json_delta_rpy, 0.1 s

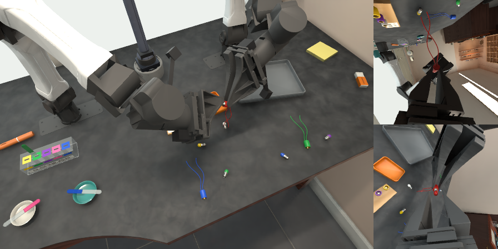R 352 62 166, 13 85 -51, 51 38 77, 28. L 356 96 150, 23 -94 -25, 91 12 39, 13. Camera 646 -129 574, -54 21 -82, 44 90 -6

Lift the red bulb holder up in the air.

{"right": {"position": {"x": 1.8, "y": -1.1, "z": -0.4}, "rotation": {"roll": -2.2, "pitch": -10.6, "yaw": 6.5}}, "left": {"position": {"x": -0.3, "y": -0.1, "z": -0.1}, "grip": 0.12}}
